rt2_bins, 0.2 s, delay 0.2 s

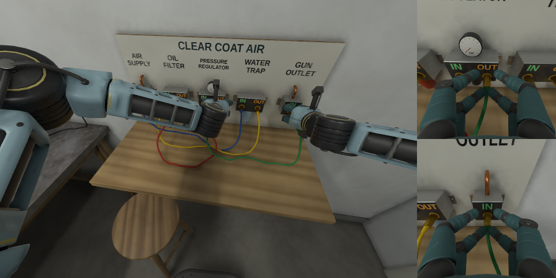R 602 -264 145, 91 -8 -40, -8 -100 0, 23, tips 19 -20 131, 19 19 131, -19 11 131, -19 -7 131. L 627 4 143, 91 -8 -40, -8 -100 0, 23, tips 18 20 131, 19 -19 131, -19 -8 130, -19 10 130. Base. Head 4 45. Camera 134 4 460, 70 5 -71, 7 -100 0

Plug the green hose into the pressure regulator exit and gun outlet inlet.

0 128 128 128 128 128 128 177 128 122 128 128 135 128 128 151 153 128 106 153 128 128 128 128 128 128 174 128 136 128 128 120 128 128 105 153 128 152 153 128 128 128 128 128
